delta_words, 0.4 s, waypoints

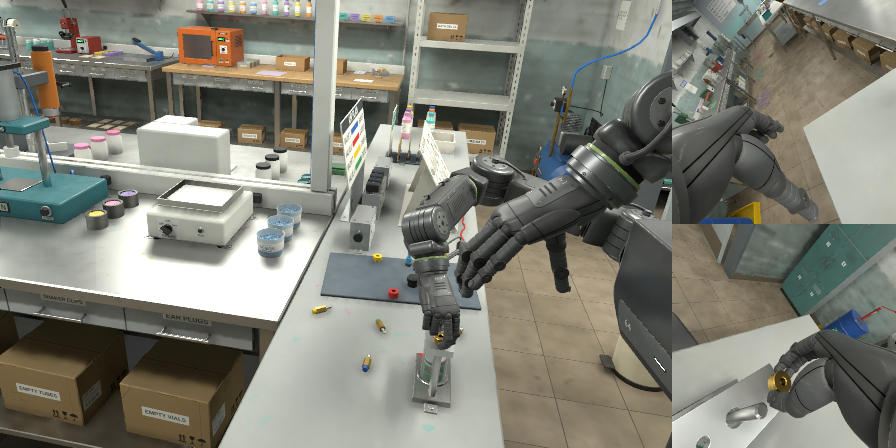R 218 575 800, 0 100 2, 23 2 -97, 19, tips 12 24 104, 20 56 105, 6 57 105, -8 34 53, -18 33 49. L 191 264 466, 0 100 0, 100 0 -3, 81, tips 13 10 103, 18 -89 104, 3 -90 105, -11 -90 102, -24 -88 86. Base. Camera 719, 2 41 91, 100 -5 0

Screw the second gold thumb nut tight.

R up 1 tipnear 1 cw 53 close 16t502508498i500494499m499493498r500500498l500500497 L right 0 B500500500
